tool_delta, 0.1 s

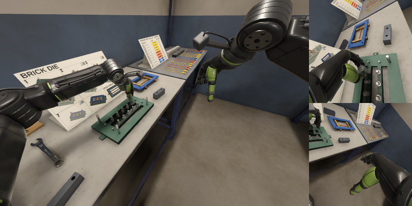R 183 211 348, 0 100 0, 0 0 100, 96, tips 15 -12 123, 21 106 124, 4 106 125, -13 107 122, -28 104 102. L -141 355 515, 3 100 1, 1 1 -100, 17, tips 15 -30 124, 25 -62 126, 6 -62 125, -10 -43 56, -22 -42 51. Base. Camera 441, 0 62 78, 100 0 0

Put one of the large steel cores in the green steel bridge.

R500500500500500500500 L500500509500500500485t503479493i497512496m499509496r500500500l501501501 B500500500
